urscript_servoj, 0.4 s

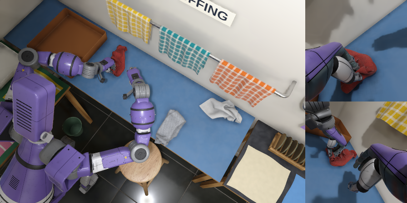R joints 111 44 -47 90 88 -69 -13, 639 -131 907, 16 22 -96, 59 76 27, 40, tips 15 19 124, 21 74 125, 4 75 125, -12 75 122. L joints 142 26 -108 97 54 -63 82, 658 37 807, 15 -1 -99, -99 4 -15, 1, tips 15 -36 125, 21 -52 126, 3 -52 125, -13 -47 122. Torso joints 216. Base. Camera 209 -551 2126, 30 19 -93, 57 -82 1
servoj([1.9384, 0.7643, -0.8156, 1.5758, 1.5335, -1.1990, -0.2331]) # right
rq_move(148) # right
set_thumb([0.015, 0.019, 0.124]) # right
set_index([0.021, 0.074, 0.125]) # right
set_middle([0.004, 0.075, 0.125]) # right
set_ring([-0.012, 0.075, 0.122]) # right
servoj([2.4821, 0.4623, -1.8771, 1.6939, 0.9428, -1.1077, 1.4262]) # left
rq_move(252) # left
set_thumb([0.015, -0.036, 0.125]) # left
set_index([0.021, -0.052, 0.126]) # left
set_middle([0.003, -0.052, 0.125]) # left
set_ring([-0.013, -0.047, 0.122]) # left
set_torso([0.216])
set_base([0.000, 0.000, 0.0000])

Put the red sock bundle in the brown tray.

set_index([0.021, 0.075, 0.125]) # right
servoj([2.5252, 0.4788, -1.8462, 1.7163, 0.9512, -1.1521, 1.4217]) # left
rq_move(255) # left
set_thumb([0.020, -0.078, 0.103]) # left
set_index([0.018, -0.027, 0.114]) # left
set_middle([0.005, -0.042, 0.119]) # left
set_ring([-0.013, -0.048, 0.121]) # left
set_base([0.000, 0.000, 0.0001])
